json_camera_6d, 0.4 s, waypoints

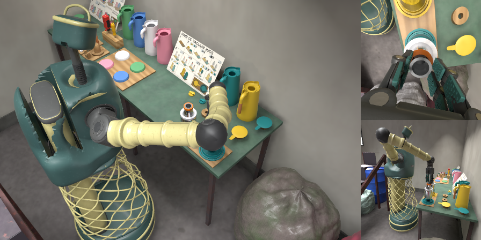R 183 6 1857, 1 66 75, 96 -23 18, 41. Base. Camera 1665, -1 -66 -75
{"arm": {"position": [0.183, 0.006, 1.857], "rotation": [-0.296, -0.714, 0.635, 0.955, -0.231, 0.185], "gripper": 0.041}, "base": [0.000, 0.000, 0.000]}

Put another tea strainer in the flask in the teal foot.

{"arm": {"position": [0.183, 0.016, 1.868], "rotation": [-0.297, -0.714, 0.634, 0.955, -0.234, 0.183], "gripper": 0.032}, "base": [0.000, 0.000, 0.000]}
